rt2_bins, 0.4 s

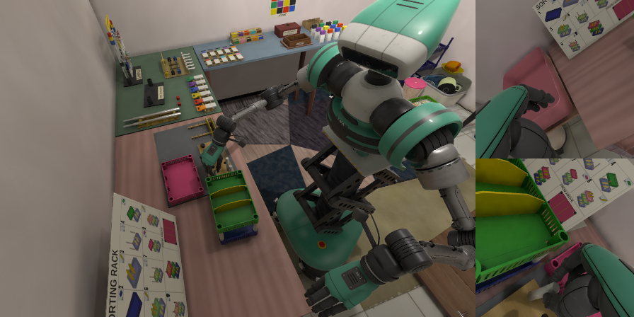R 572 -148 94, 1 0 -100, 89 46 0, 3, tips 15 33 124, 17 59 126, 6 44 70, -10 40 62, -21 40 55. L 426 418 236, 0 -1 -100, -100 1 0, 96, tips 15 12 123, 21 -106 124, 4 -106 125, -13 -107 122, -28 -104 102. Base. Camera 668 486 907, -20 -62 -76, -94 35 -4

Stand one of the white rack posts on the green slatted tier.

0 128 128 145 128 128 128 255 128 128 128 128 128 128 128 128 125 128 128 127 128 128 127 128 128 128 128 128 128 0 128 128 128 128 128 128 128 128 128 128 128 128 128 128 128 128 128 128
